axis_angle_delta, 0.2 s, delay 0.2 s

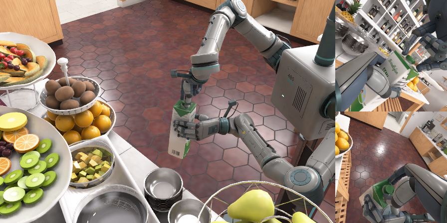R 516 -82 198, 13 5 -99, -20 -98 -8, 37, tips 15 21 122, 24 74 123, 6 73 123, -9 31 78, -18 32 71. L 527 -76 121, 67 -74 -5, -74 -66 -15, 61, tips 14 -10 123, 20 -88 123, 3 -85 123, -14 -84 120, -28 -92 103. Camera 824 726 833, -22 -75 -62, -96 29 0

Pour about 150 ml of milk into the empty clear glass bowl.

right position: -0.1 0.2 0.0; rotation: 0.02 0.04 1.00 0.9; gripper: 2.0; thumb: 0.0 0.8 -0.1; index: 0.0 -1.1 -0.1; middle: 0.0 -0.9 0.0; ring: 0.0 0.0 -0.1; little: 0.1 0.0 0.0
left position: -0.1 0.0 0.2; rotation: -0.01 -0.01 -1.00 0.5; gripper: 4.6; thumb: 0.5 -3.7 -1.0; index: 0.0 0.9 0.1; middle: 0.2 1.1 -0.2; ring: 0.0 0.4 0.0; little: 0.0 0.0 0.0
